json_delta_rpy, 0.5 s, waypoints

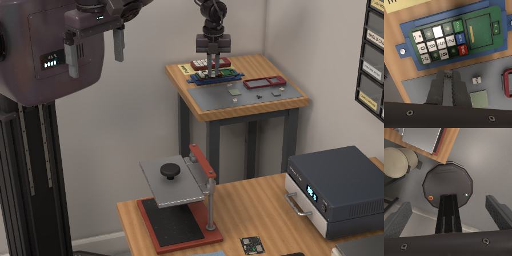R 306 -29 357, 0 0 -100, 0 -100 0, 110. L 22 640 48, 0 0 -100, 74 67 0, 11. Base. Camera 1346 -782 880, -62 62 -47, 71 70 -1

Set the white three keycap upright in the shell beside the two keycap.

{"right": {"position": {"x": 0.2, "y": 0.1, "z": 0.0}, "rotation": {"roll": 0.0, "pitch": -0.1, "yaw": 0.0}}, "left": {"position": {"x": -19.1, "y": 28.8, "z": -2.0}, "rotation": {"roll": 0.1, "pitch": -0.1, "yaw": 19.3}, "grip": 0.07}}
